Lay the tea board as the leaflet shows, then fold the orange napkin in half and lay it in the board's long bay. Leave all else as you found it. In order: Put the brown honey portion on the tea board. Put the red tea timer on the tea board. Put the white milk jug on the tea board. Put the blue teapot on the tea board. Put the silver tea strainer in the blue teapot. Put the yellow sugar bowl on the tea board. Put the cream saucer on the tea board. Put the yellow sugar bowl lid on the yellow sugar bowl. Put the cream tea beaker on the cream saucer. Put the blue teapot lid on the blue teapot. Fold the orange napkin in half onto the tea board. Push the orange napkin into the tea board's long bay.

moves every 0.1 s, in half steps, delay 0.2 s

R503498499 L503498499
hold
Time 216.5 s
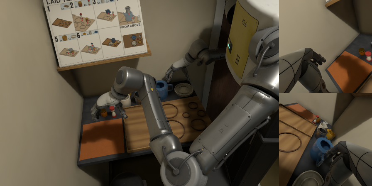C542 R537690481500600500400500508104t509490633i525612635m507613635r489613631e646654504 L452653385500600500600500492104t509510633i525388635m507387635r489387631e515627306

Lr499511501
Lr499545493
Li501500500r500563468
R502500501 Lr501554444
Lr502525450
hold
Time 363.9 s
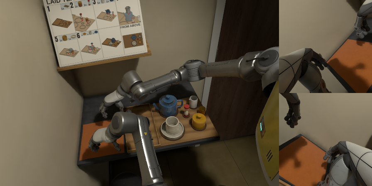C542 R438691419491600498401491488059t512513634i525588635m507587635r489588631e551654451 L437690371495600500599505489081t509508634i525410636m507412636r489411631e504666291

R429536519502498494500t500504500i500496500m500498500 L459544529502480501500t500501499i500503500
R450524513t500501500i500499500m500500499 L471532518501484503500t500500499i500504500m500502500
R473512506502500501500m500501500 L485516508t501493500i500502500r500501500
Ri500501500m500501500 L497504501t502491500
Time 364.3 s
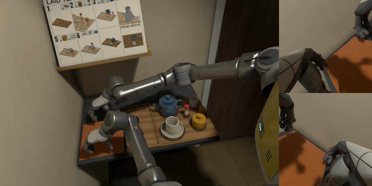C542 R422700424496600498401496486054t513516634i525586635m506586635r489588631e537649439 L428700377496600499600504505074t510503634i525411636m506413635r489412631e505662304

Lt502490500
R503496497502500501500 Lt502490500
Lt500499500i500501500
Lt500497500i500504499m500501500
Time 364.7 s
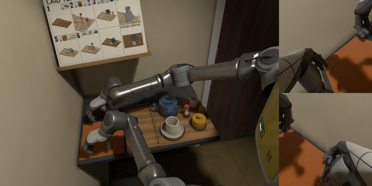C542 R421701424496600499401496486056t513515634i525586635m507587635r489588631e536648438 L427701378496600500600504505060t512490634i525413636m506413635r489413631e505662305

Li500501500m500500501
R501508498 L501508498501498498500t501496500i500499500m500499500
R500526500501500498500 L500524500t500499500i500499500m500499500
R498538499 L499538502501500498500t500493499i500504499m500502499
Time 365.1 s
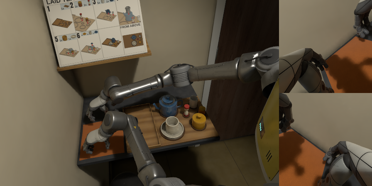C542 R420702425496600499401496486056t513515634i525586635m507587635r489588631e536649437 L427702378496600500600504506058t512488634i525414636m506413636r489413631e505662306

R497540501501500498500 L497544501501500498500t500498500i500499500m500501500
R498534499 L498534499t500496500i500501500m500501500
R501522498501498498500 L501522498t500501500i500497500m500499500
R503510497 L503510497500500500500
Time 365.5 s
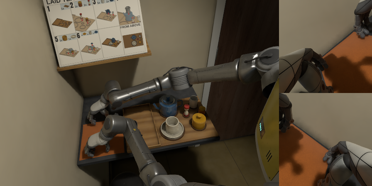C542 R419710425498600499401498486056t513515634i525586635m507587635r489588631e533650432 L426711379498600500600502506054t513484634i525415635m506414635r489413631e507663308

L503502497
hold
Lt500502500
Lt500503500
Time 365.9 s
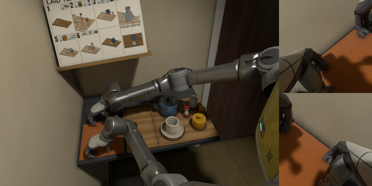C542 R419712425499600499401499485056t513515634i525586635m507587635r489588631e532650431 L426712379498600500600502507054t513484634i525413635m506413635r489413631e507663309

hold
R503502497t500501500 L503502497t500502500
R505504497t501504500i500496500m500496500r500496500 L505502497t500497500i500504500m500504500r500504500
R509504499t501505500i500495500m500495500r500495500 L507502498t501496500i500505500m500505500r500505500
R511504499i500495500m500495500r500495500 L509502499r500505500
R509504499t501504500i500495500m500495500r500495500 L509502499t501496500i500504500m500505500r500505500
R509504497t501504500i500495500m500495500r500495500 L508502501t500497501i500504500m500504500r500505500
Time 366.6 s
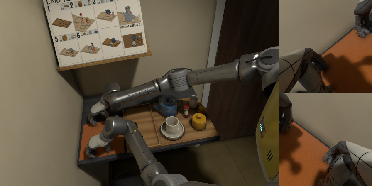C542 R420712425499600500401499485049t513517634i525583636m506583635r489584631e533650432 L427712379498600500600502506048t513481633i525417635m506417635r489417631e507663308

R509504497i500495500m500495500r500495500 L508502501t500498501i500504500m500505500r500505500
R509504497t501504500i500495500m500495500r500495500 L508502501t500498500i500504500m500504500r500505500
R509504497i500494500m500495500r500495500 L509504499t500497500i500504500m500504500r500505500
R509504497t501503500i500494500m500495500r500495500 L509504499t500497500i500504500m500504500r500505500
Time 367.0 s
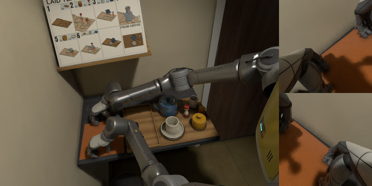C542 R421712426499600500401499485040t514522634i525577636m506577635r489578631e534651433 L428712379498600499600502506039t514477634i525422635m506423635r489423631e508664308

R511504497500502500500t501504500i500493499m500495500r500495500 L508502501i500504500m500504500r500505500
R511504497i500493499m500495500r500495500 L508502501t500498500i500504500m500504500r500505500
R513504500t501504500i500497499m500495500r500495500 L510502501t500497500i500504500m500504500r500505500
R511504499m500495500r500495500 L510502501i500504500m500504500r500505500
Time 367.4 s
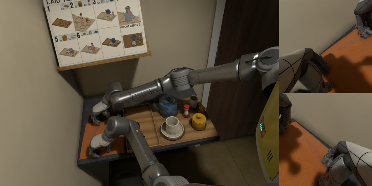C542 R422712425498600500401498486031t514526634i525574636m506571635r489571631e536652435 L429712379498600500600502506030t515473634i525427635m506428635r489429631e508665308

R511502497t500502501m500495500r500495500 L510502501t500498501i500504500m500505500r500505500
R511502497t500502501m500495500r500495500 L510502501t500498501i500504500m500505500r500505500
R511504499t500503501m500494500r500495500 L510502501t500498501i500504500m500505500r500505500
R511504499t501504500i500501500m500494499r500495500 L510502501t500498501i500504500m500505500r500505500
